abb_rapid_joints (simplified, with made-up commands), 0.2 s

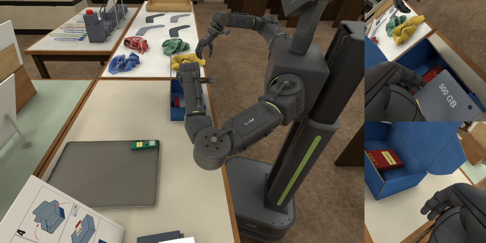R joints 100 79 -88 117 106 -64 -6, 447 -264 157, -7 5 -100, 71 71 -2, 44, tips 13 11 104, 18 68 105, 3 68 105, -11 69 102, -23 70 92. L joints 72 57 -62 126 95 -69 0, 406 107 126, -9 -4 -100, -38 92 0, 71, tips 13 6 105, 17 -78 107, 4 -77 106, -10 -77 102, -24 -88 86. Torso joints 565. Base. Camera 210 841 642, 24 -72 -65, -95 -32 1
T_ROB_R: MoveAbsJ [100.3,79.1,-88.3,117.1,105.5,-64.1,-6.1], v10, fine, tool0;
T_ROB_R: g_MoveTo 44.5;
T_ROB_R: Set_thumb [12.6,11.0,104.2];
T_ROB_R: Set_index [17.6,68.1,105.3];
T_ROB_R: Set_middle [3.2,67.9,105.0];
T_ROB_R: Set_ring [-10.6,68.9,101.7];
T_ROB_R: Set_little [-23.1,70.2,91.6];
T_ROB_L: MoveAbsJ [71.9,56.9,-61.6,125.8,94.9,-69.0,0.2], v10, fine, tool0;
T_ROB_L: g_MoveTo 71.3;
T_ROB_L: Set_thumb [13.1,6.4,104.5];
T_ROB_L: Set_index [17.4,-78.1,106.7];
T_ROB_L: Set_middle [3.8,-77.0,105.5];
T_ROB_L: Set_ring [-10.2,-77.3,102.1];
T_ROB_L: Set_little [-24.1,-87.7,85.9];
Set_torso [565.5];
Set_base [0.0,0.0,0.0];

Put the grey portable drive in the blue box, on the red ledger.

T_ROB_R: MoveAbsJ [100.3,79.3,-88.2,117.2,105.6,-64.0,-6.1], v10, fine, tool0;
T_ROB_R: g_MoveTo 44.6;
T_ROB_R: Set_thumb [12.6,10.2,104.4];
T_ROB_R: Set_index [17.7,68.7,105.4];
T_ROB_R: Set_middle [3.2,67.8,104.9];
T_ROB_R: Set_ring [-10.7,69.3,101.8];
T_ROB_R: Set_little [-23.1,70.3,91.6];
T_ROB_L: MoveAbsJ [75.0,40.6,-65.5,115.8,87.1,-70.0,5.8], v400, fine, tool0;
T_ROB_L: g_MoveTo 56.8;
T_ROB_L: Set_thumb [11.8,-12.1,107.2];
T_ROB_L: Set_index [17.2,-73.3,107.8];
T_ROB_L: Set_middle [3.4,-65.8,104.5];
T_ROB_L: Set_ring [-9.8,-73.2,102.2];
T_ROB_L: Set_little [-24.0,-87.8,86.2];
Set_base [0.0,-0.1,0.0];
